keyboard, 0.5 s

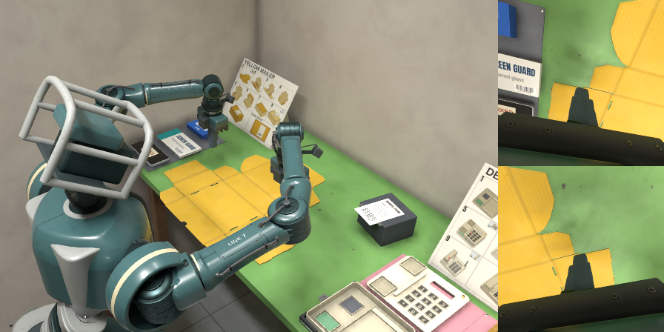R 110 897 1123, 4 100 -5, 59 -7 -80, 0. L -121 904 1426, -4 100 4, 60 5 -80, 0. Base. Camera 1816, 0 57 82, 100 0 0

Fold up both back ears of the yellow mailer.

R> d2 f36 L> d4 f34 w1
